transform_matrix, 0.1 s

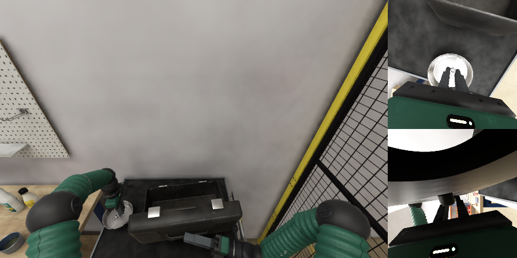R 379 20 214, 22 97 7, 19 2 -98, 22. L 563 367 77, 1 0 -100, -99 -12 -1, 15. Base. Camera 123 -1 874, 83 -1 -56, -1 -100 0
right matrix: 0.956 0.192 0.220 0.379 -0.229 0.025 0.973 0.020 0.181 -0.981 0.068 0.214; gripper: 0.022
left matrix: 0.123 -0.992 0.005 0.563 -0.992 -0.123 0.000 0.367 0.000 -0.005 -1.000 0.077; gripper: 0.015
base: 0.000 0.000 0.000

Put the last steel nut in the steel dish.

right matrix: 0.958 0.187 0.217 0.379 -0.227 0.031 0.973 0.021 0.175 -0.982 0.072 0.214; gripper: 0.000
left matrix: 0.123 -0.992 0.005 0.563 -0.992 -0.123 0.001 0.367 -0.001 -0.005 -1.000 0.062; gripper: 0.000
